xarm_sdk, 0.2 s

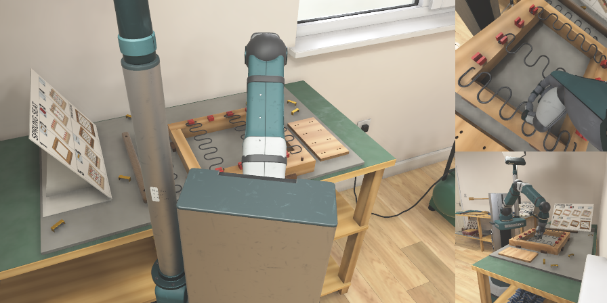R 596 21 67, 13 -56 -82, -45 71 -55, 0, tips 18 35 106, 19 53 108, 7 44 67. Base. Camera -540 -33 830, 78 14 -61, 17 -99 -1
arm.set_servo_cartesian([595.9, 21.4, 67.5, -146.4, -9.4, -153.4])
arm.set_gripper_position(0)
arm.move_thumb(18.4, 35.4, 106.1)
arm.move_index(19.2, 53.1, 107.9)
arm.move_middle(6.7, 44.2, 66.6)
base.move(0.0, 0.0, 0.0)

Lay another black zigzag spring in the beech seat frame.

arm.set_servo_cartesian([595.9, 21.4, 67.5, -146.4, -9.4, -153.5])
arm.set_gripper_position(71)
arm.move_thumb(18.4, 30.3, 107.2)
arm.move_index(18.2, 63.3, 107.9)
arm.move_middle(6.7, 42.7, 70.2)
base.move(0.1, 0.0, 0.0)
